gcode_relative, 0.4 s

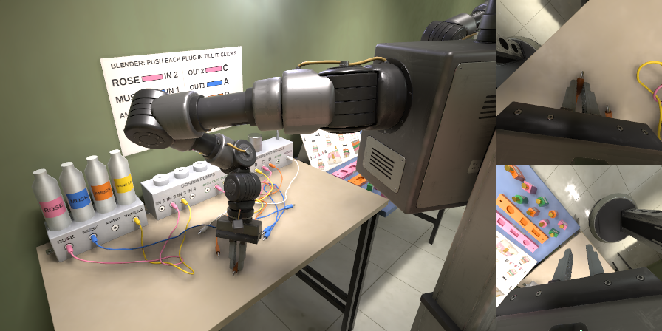R 374 -169 249, 0 0 -100, -100 -2 0, 26. L 167 452 15, -31 15 -94, 45 89 0, 11. Camera -393 519 590, 88 -16 -45, -19 -98 -2

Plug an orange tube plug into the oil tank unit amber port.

T2 G91 G1 X-2.1 Y1.0 Z16.0 A0.0 B0.1 C1.0 S0.0
